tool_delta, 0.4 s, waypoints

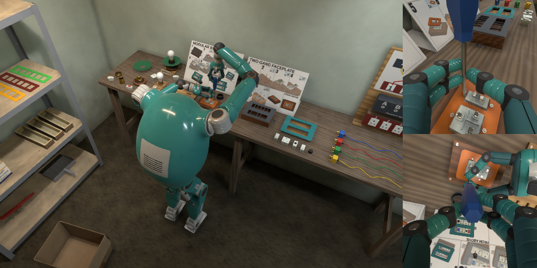R 90 1134 1540, -6 100 3, -98 -7 16, 11, tips 0 -14 144, 12 17 146, -12 11 146. L 77 1256 1529, 94 33 -10, -11 1 -99, 3, tips 0 4 143, 12 -16 147, -12 -16 147. Base. Camera 2171, 0 73 68, 100 0 0

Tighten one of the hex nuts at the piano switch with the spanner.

R500499501500500501489t500516492i500481492m500492497 L500499500499500500513t500516502i500494499m500494500 B500500500
